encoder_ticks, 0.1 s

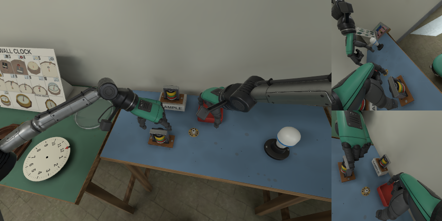R joints -8 142 -4 123 111 -10 20, 486 -279 133, 1 -1 -100, 94 33 0, 53, tips 15 0 124, 15 93 125, 6 44 74, -10 40 66, -21 39 59. L joints 87 20 -80 86 102 -62 -48, 478 -97 103, 8 -6 -100, 26 97 -4, 54, tips 15 0 125, 15 -93 126, 6 -44 74, -10 -40 66, -21 -39 59. Torso joints 215. Base. Camera 152 -157 617, 61 3 -79, -8 -99 -10
1961,3659,2002,3444,3307,1932,2278,53,15,0,124,15,93,125,6,44,74,-10,40,66,-21,39,59,3039,2276,1133,3022,3210,1339,1507,54,15,0,125,15,-93,126,6,-44,74,-10,-40,66,-21,-39,59,215,0,0,2048

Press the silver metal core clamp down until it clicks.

1961,3659,2002,3444,3307,1932,2278,53,15,1,124,15,93,125,6,44,75,-10,40,66,-21,39,59,3038,2276,1133,3023,3210,1341,1510,54,15,0,125,15,-93,126,6,-44,74,-10,-40,66,-21,-39,59,215,0,0,2048
